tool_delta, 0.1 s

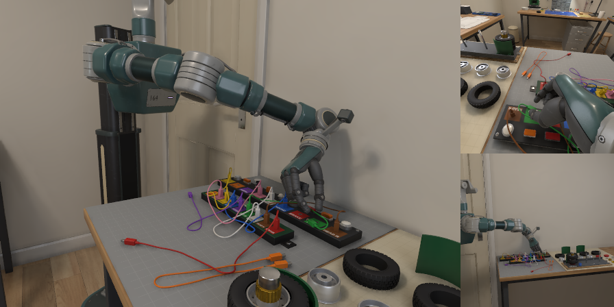R 181 235 576, 22 84 -49, -91 0 -40, 6, tips 15 32 124, 15 62 125, 6 44 74, -10 40 66, -22 39 60. Base. Camera 293, 1 21 98, 100 -3 0

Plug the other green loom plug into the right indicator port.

R500500500500500500501t500500500i500500500m500500500r500501499l500500500 B500500500
